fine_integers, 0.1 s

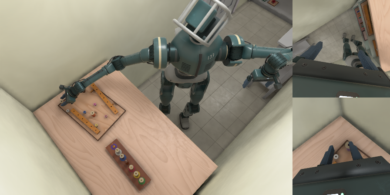R 169 -881 100, 15 -75 -65, -98 -19 0, 46. L 289 279 454, 0 0 -100, 0 -100 0, 110. Base. Camera 828 -302 1421, -45 0 -89, 3 100 -1
16889,-88068,9958,18925,-15591,8750,4611,28881,27928,45447,-31402,-25,-6,11000,0,0,0

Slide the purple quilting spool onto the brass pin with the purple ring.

15192,-90014,9780,18439,-15711,8790,4611,28886,27934,45464,-31397,-23,-6,11000,-2,-1,0
